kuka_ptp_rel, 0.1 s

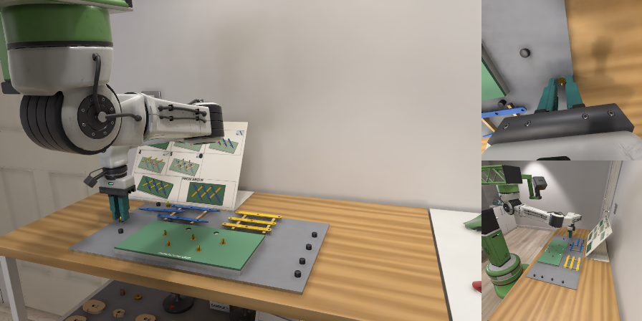R joints 6 80 -100 86 -99 79 -103, 717 321 30, 0 0 -100, -8 100 0, 20. Torso joints 413. Base. Camera -76 -484 461, 87 43 -25, 44 -90 -4

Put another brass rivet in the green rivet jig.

PTP_REL {A1 -0.01, A2 -0.03, A3 -0.02, A4 -0.05, A5 0.00, A6 -0.02, A7 -0.04}
GRIP(0.0)
